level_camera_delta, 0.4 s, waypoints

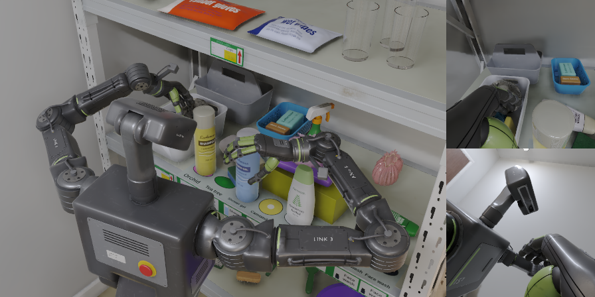R 38 756 971, -77 64 -5, -64 -77 -6, 80, tips 15 -1 124, 21 94 126, 4 94 126, -12 94 122, -27 93 108. L -124 818 1370, 49 87 -8, -17 1 -99, 89, tips 15 5 125, 21 -99 126, 4 -99 126, -13 -99 122, -28 -99 105. Base. Camera 1065, 0 58 81, 100 1 0

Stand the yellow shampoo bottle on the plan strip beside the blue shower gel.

R499500501500500500499t500500500i500500500m500500500l500502500 L533515493500499501499t500500500i500501500m500500500r500501500l500500500
